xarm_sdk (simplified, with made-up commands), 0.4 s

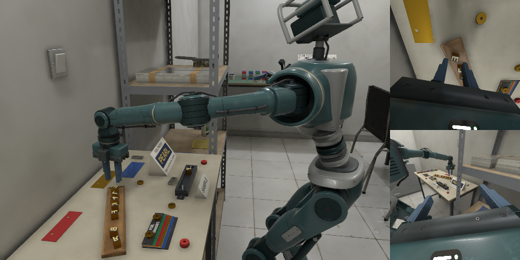R 331 -311 286, 30 95 -7, 93 -28 26, 110. L 533 530 68, 1 -1 -100, -98 -19 -1, 32. Base. Camera -199 1143 534, 52 -79 -31, -84 -55 -1
right.set_servo_cartesian([331.2, -310.9, 285.8, 105.3, -74.6, 147.5])
right.set_gripper_position(850)
left.set_servo_cartesian([533.0, 529.7, 68.2, -179.7, -0.7, -79.2])
left.set_gripper_position(249)
base.move(0.0, 0.0, 0.0)

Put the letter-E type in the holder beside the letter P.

right.set_servo_cartesian([330.9, -311.0, 285.9, 105.2, -74.6, 147.7])
left.set_servo_cartesian([533.1, 529.1, 65.9, -179.6, -0.6, -79.2])
